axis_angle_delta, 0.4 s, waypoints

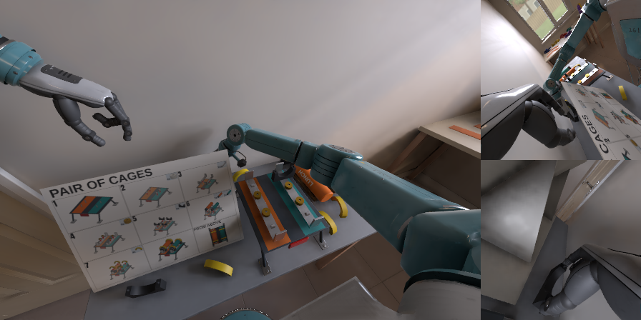R 583 -77 841, 0 0 -100, 29 96 0, 51, tips 15 1 125, 15 91 127, 6 44 64. L 513 122 1133, 0 0 -100, -3 100 0, 19, tips 16 -22 124, 16 -70 125, 7 -43 74. Base. Head -21 43. Camera 160 -29 1329, 68 -26 -69, -35 -94 0

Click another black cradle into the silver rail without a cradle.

right position: -1.2 -3.9 8.2; rotation: -0.02 -0.05 1.00 3.3; gripper: 3.6; thumb: 0.1 3.6 -0.3; index: 0.2 -3.3 -0.2; middle: 0.0 0.1 -0.2
left position: 0.0 0.0 0.0; gripper: 1.9; thumb: 0.0 0.0 0.0; index: 0.0 0.0 0.0; middle: 0.0 0.0 0.0
base: 0.0 0.0 0.0
